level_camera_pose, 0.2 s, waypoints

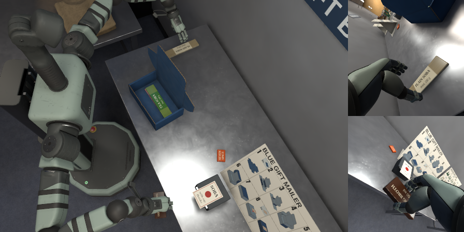R -13 1134 99, -2 100 -1, 99 2 17, 40, tips 13 12 105, 17 65 105, 4 64 106, -10 64 102. L 70 1191 972, 15 99 8, -50 0 87, 70, tips 13 2 104, 18 -81 106, 3 -80 106, -10 -81 102. Base. Camera 2097, 4 92 39, 100 -4 0
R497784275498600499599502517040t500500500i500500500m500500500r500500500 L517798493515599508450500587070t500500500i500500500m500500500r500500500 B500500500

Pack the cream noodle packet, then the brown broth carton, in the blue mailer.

R497783275499600499599502517025t500521496i500489498m500493499r500497499 L517798493515598508450500587070 B503508483
